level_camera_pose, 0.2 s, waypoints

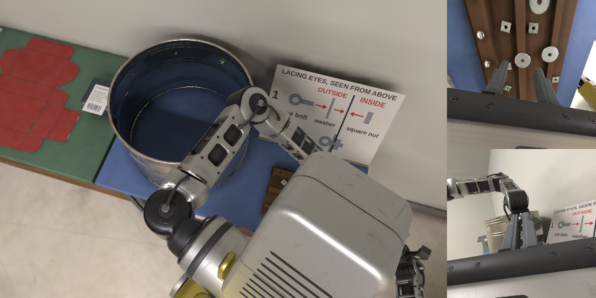R 399 901 212, -60 -50 63, 73 -1 69, 6. L 280 1044 312, 0 100 1, -52 1 -85, 42. Base. Camera 1117, 1 91 41, 100 -1 0
R600725303440450563573499569006 L570761328500600501448501415042 B500500500

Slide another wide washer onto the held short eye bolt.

R600725303440450563573500569000 L570763328
